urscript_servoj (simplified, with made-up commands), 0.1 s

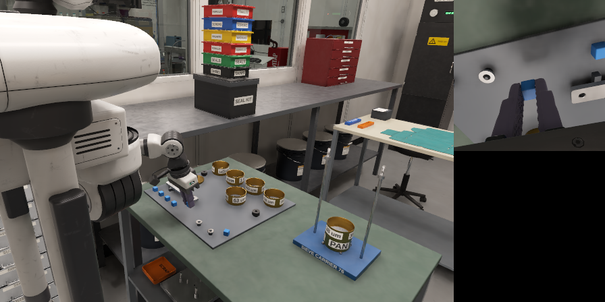R joints -99 83 92 138 104 81 147, 578 154 907, 25 -3 -97, 11 99 -1, 15. Torso joints 670. Base. Camera 8 -515 1440, 69 62 -37, 68 -73 4
servoj([-1.7275, 1.4436, 1.6102, 2.4021, 1.8182, 1.4203, 2.5678])
rq_move(220)
set_torso([0.670])
set_base([0.000, 0.000, 0.0000])

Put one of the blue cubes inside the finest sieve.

servoj([-1.6259, 1.4648, 1.5696, 2.4173, 1.7954, 1.4496, 2.4558])
rq_move(228)
